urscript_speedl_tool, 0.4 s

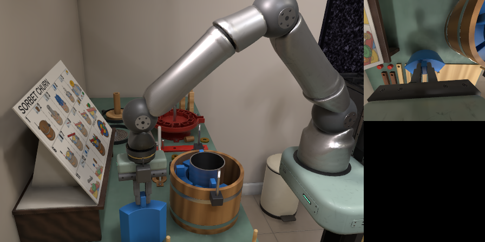R -82 492 612, 0 100 0, 97 0 23, 14. Base. Camera 632, 1 41 91, 100 -3 0

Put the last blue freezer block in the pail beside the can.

speedl(in_tool([0.002, 0.002, -0.149, -0.01, 0.00, 0.13]), a=5)
rq_move(255)
set_base([0.000, 0.000, 0.000])
